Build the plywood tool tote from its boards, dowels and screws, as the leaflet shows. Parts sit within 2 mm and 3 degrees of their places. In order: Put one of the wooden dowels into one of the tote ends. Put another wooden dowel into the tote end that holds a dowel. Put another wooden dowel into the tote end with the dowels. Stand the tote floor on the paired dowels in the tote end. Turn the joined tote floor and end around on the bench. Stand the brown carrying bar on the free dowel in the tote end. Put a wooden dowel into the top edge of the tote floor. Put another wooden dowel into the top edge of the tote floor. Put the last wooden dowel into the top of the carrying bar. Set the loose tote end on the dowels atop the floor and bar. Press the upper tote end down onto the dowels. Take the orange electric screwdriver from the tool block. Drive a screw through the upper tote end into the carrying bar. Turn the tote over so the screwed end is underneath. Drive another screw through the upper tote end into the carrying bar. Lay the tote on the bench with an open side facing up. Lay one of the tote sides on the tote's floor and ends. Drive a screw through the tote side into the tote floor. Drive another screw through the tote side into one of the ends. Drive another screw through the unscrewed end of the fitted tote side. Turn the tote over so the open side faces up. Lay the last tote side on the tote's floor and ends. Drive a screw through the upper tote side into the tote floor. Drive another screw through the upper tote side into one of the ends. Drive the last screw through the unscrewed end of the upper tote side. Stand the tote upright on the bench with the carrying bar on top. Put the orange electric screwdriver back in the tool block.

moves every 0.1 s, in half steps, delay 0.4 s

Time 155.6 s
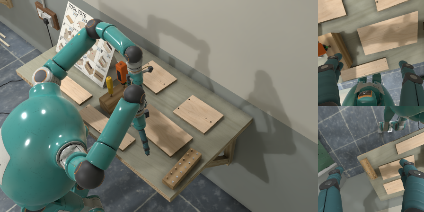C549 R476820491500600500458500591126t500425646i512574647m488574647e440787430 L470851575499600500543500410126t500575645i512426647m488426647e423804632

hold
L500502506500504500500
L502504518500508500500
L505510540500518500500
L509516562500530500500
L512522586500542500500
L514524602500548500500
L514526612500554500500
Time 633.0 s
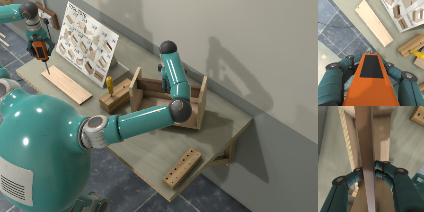C549 R506853583500600500464500407012t500485645i512514647m488514647e514806511 L364818609500600498600500504035t500526644i512474646m488474646e293783614

R496490502500560500500e498494504
R490488504500560500500e498496506
R484486506500560500500e498496506
R476490506500560500500e496492510
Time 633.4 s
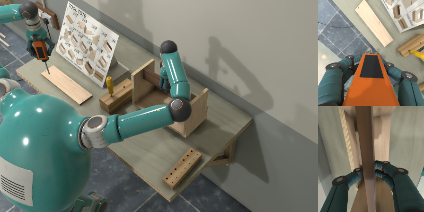C549 R506853584500600500427500432012t500485645i512514647m488514647e514805511 L364818609500600498600500504035t500526644i512474646m488474646e293783614

R468488509502560500500
R464488509500560500500
R462486511500560500500
R462486511500560500500
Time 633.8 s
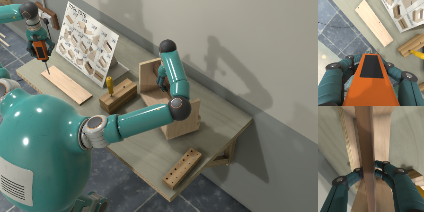C549 R504852585500600500404500471012t500485645i512514647m488514647e513804513 L364818609500600498600500504035t500526644i512474646m488474646e293783614

R464486511500560500500
R464488511500562500500
R466490509500560500500
R468496509500550500500
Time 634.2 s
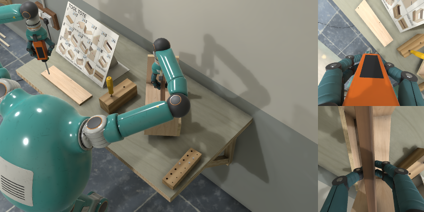C549 R497852588500600500401500514012t500485645i512514647m488514647e512803516 L364818609500600498600500504035t500526644i512474646m488474646e293783614

R474502507500540500500
R484514504502528500500e498496504
R494522498502516502500
R510518486508506508500
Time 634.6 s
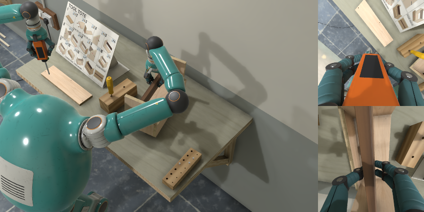C549 R490852590499600500417500555012t500485645i512514647m488514647e511803520 L364818609500600498600500504035t500526644i512474646m488474646e293783614

R525510473514500516500
R543492459525498525500
R557484445531498533500
R567482435535500539500
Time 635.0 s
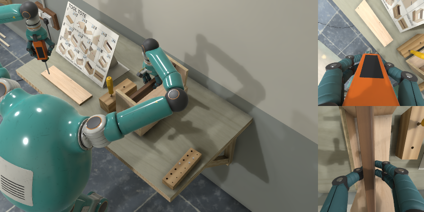C549 R487857591498600502428497569012t500485645i512514647m488514647e512804518 L364818609500600498600500504035t500526644i512474646m488474646e292783614

R571486433537500543500
R571494433539500543500t500532479i500471484m500471484
R571504435541500543500
R569518435541500543500t500530481i500469483m500469483
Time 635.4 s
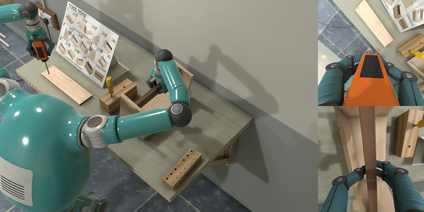C549 R496857582478595521431470566011t500487644i512515647m488515647e514805492 L363818609500600498600500504035t500526644i512474646m488474646e292783614

R569530437539500543500
R567546439537500543500t500528484i500467482
R563562443537500543500
R553572451535500539500t500528483i500468484m500468484
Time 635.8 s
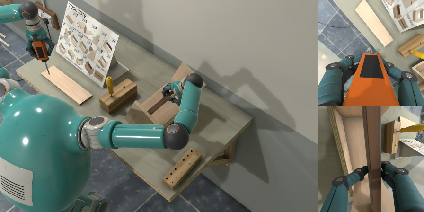C549 R510856569452574546446433552011t500489642i512517648m488517648e508803473 L363818609500600498600500504035t500526644i512474646m488474646e292783614

R543576461531500537500
R527576473525498531500e531578565
R516572484521498528500e523578564
R506554492518498522500
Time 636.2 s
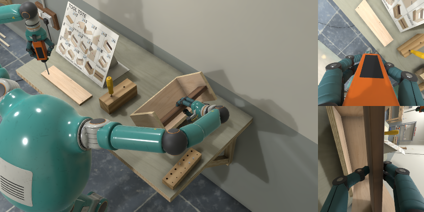C549 R524862556434539564471408527010t500491642i512519648m488519648e511809477 L363818608500600498600500504035t500526644i512474646m488474646e292783614

R502538494516498518500t500530480i500470485m500470485
R496522496508498512500
Lt500464483m500530488
Ri500472486m500472486
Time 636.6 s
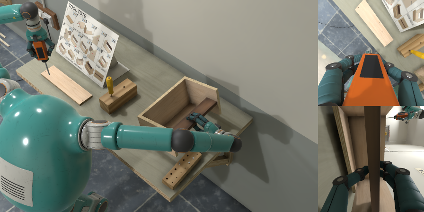C549 R531875550429511570492401507011t500489643i512517647m488517647e516826489 L364819609500600498600500504035t500526644i512474646m488474646e293784614

hold
hold
R484506510500498504500
R472510521502498506500
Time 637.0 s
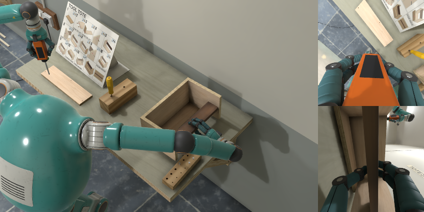C549 R532878548429502570498400501011t500488643i512516647m488516647e517831492 L364818609500600498600500504035t500526644i512474646m488474646e293783614

R461508531502498504500
R457502537
R455498537
R457500535
